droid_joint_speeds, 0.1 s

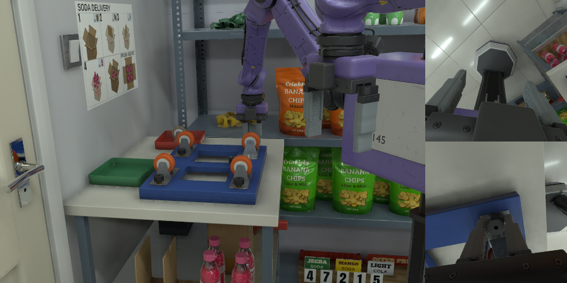R joints 159 22 -86 124 45 -44 -152, 87 -592 58, 0 0 -100, -74 67 0, 29. L joints 143 29 72 112 104 101 -138, 356 47 265, 0 0 -100, 0 -100 0, 94. Torso joints 733. Base. Camera 822 514 447, -45 -85 -28, -88 48 -3

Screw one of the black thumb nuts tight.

[0.00, 0.00, 0.00, 0.00, 0.00, 0.00, 0.00, 1.00, 0.00, 0.00, 0.00, 0.00, 0.00, 0.00, 0.00, 0.00, 0.000, 0.000, 0.000, 0.00]
